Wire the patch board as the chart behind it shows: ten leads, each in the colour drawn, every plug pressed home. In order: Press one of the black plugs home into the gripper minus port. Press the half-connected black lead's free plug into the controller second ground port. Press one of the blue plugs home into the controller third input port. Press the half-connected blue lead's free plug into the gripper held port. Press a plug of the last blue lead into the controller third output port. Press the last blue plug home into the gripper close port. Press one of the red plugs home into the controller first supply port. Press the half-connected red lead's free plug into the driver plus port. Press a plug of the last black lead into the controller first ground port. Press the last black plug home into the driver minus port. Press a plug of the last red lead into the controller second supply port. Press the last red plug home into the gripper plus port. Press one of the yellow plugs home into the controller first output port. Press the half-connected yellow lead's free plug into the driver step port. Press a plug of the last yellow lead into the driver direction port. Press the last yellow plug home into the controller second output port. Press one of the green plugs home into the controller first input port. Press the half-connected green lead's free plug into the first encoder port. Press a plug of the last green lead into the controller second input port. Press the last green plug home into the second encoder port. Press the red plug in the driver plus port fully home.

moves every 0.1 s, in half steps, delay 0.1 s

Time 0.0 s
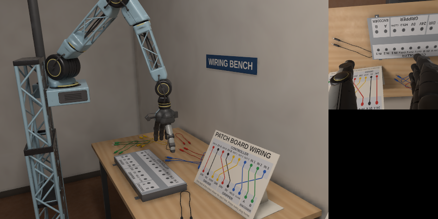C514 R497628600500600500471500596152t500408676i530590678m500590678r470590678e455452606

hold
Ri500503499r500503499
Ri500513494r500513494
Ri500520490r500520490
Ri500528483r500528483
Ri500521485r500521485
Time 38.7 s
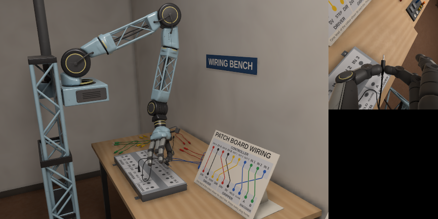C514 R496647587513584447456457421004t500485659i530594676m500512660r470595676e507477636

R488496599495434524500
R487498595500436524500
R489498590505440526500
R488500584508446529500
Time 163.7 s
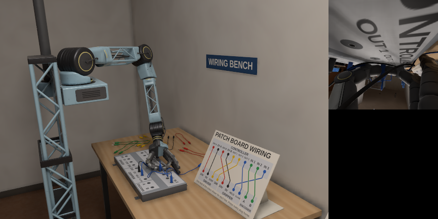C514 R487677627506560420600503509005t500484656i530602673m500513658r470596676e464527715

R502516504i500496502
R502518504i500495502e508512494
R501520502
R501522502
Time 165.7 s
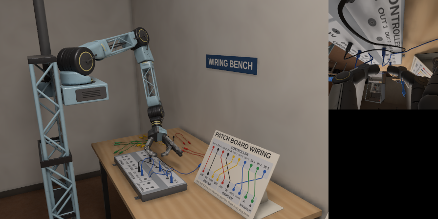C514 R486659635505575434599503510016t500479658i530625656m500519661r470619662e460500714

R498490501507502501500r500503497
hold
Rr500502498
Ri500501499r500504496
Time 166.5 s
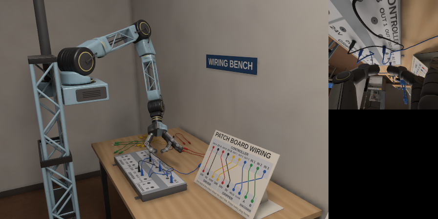C514 R486655636504580440599503510016t500479658i530623658m500519661r470622659e463491710

R518406507507478501500
R532420512516462511500
R543448514524452520500
R542474510523458523500
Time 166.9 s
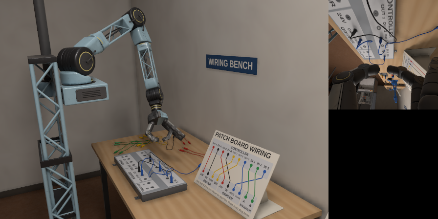C514 R491637638512585449595505532016t500479658i530623658m500519661r470622659e458468702

R529488507518470523500
R522494506513476520500e568456410
R523494508513478520500e565462404
R520496506513480520500e567466397
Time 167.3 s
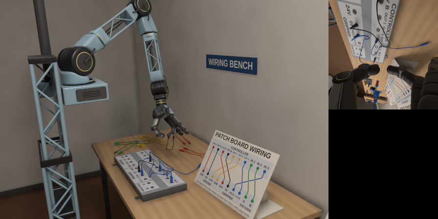C514 R497634640509592462584513552016t500479658i530623658m500519661r470622659e468460688

R522496506511480521500e567472393
R522496506510480522500e563480394
R521496508510482522500e558486397
R521496508510480522500e553492401
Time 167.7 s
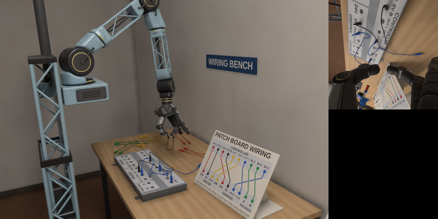C514 R502633641501595470572520566016t500479658i530623658m500519661r470622659e480454668

R531496511507472527500e552502403
R539496514507464532500e553514407
R546498519505456531500e548524425
R549500522501446528500e537530455
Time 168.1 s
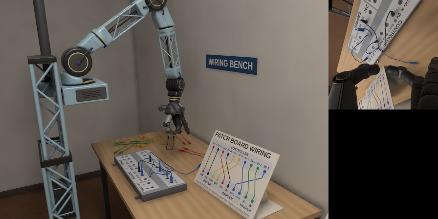C514 R509632644487595473548530582016t500479658i530623658m500519661r470622659e493456646

R552502525502436514500e521522482
R552502525509430500500e501502502
R549504522518428492500
R547504519528428488500
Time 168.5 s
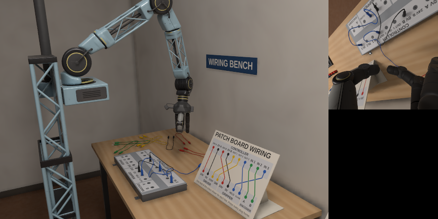C514 R520632649493596471502529596016t500479658i530623658m500519661r470622659e495458643

R544506516531434491500
R541508513533442495500
R535508511532450497500
R531508511528458499500
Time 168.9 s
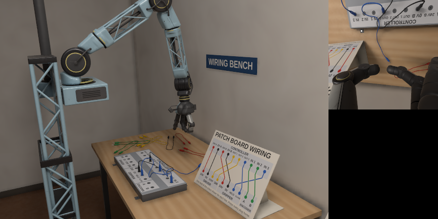C514 R529633652506599489463512592016t500479658i530623658m500519661r470622659e496456635

R528508510524466500500e529524396
R526510509523468503500e528534390
R526514509523468503500e530546382
R532538508521466504500e537574390
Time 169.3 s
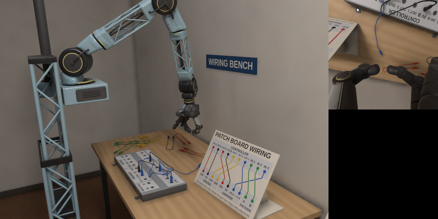C514 R535635655506600508439498579016t500479658i530623658m500519661r470622659e502461613

R535568511518466505500e543604409
R530600513513472505500e546620456
R520622511506482504500
R509626505501490502500
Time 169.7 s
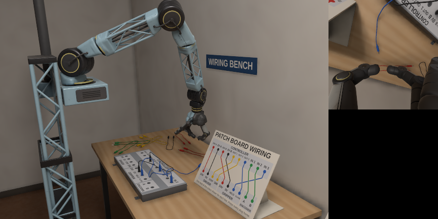C514 R542648657499598520422487561016t500479658i530623658m500519661r470622659e510481596

R503620501
R502600499499498498500
R498580501
R498556501
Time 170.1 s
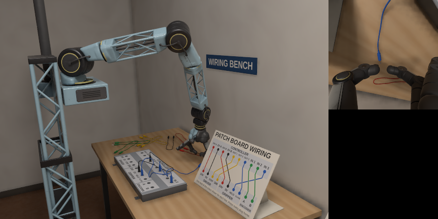C514 R543675658496598520419485557016t500479658i530623658m500519661r470622659e517507600

R498536501
R500518500
hold
hold
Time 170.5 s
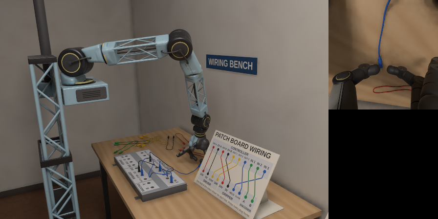C514 R543681658496598520419486557016t500479658i530623658m500519661r470622659e518511601

hold
hold
R500500500498498501500
R502500499498494501500
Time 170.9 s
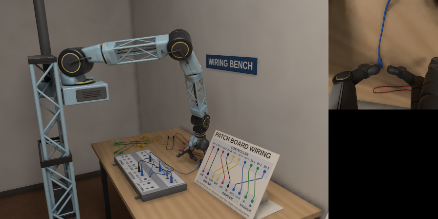C514 R543681658497598519419486557016t500479658i530623658m500519661r470622659e518511602

R503500501500492500500
R502500499500490500500
R503500501500490500500
R503502501500490500500
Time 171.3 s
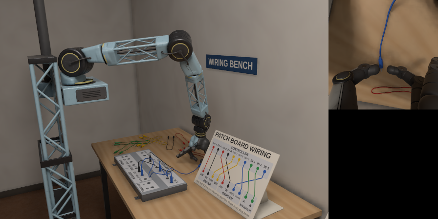C514 R544681658495598519416486552016t500479658i530623658m500519661r470622659e518512600

R504504498500490500500
R504504498500492500500
R502506499500494500500
R500508500
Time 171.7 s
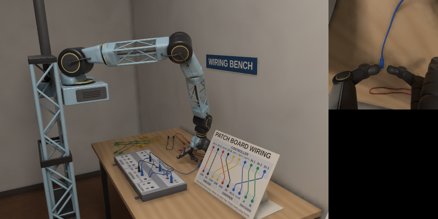C514 R545682658494598518412486546016t500479658i530623658m500519661r470622659e518514598

R500510500
R500510500
R498512501
R500512500
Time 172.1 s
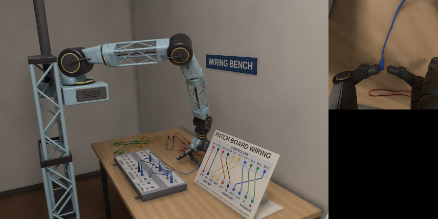C514 R545684658494598518412486545016t500479658i530623658m500519661r470622659e518516598

R500512500
R500510500
R498510501
R500510500
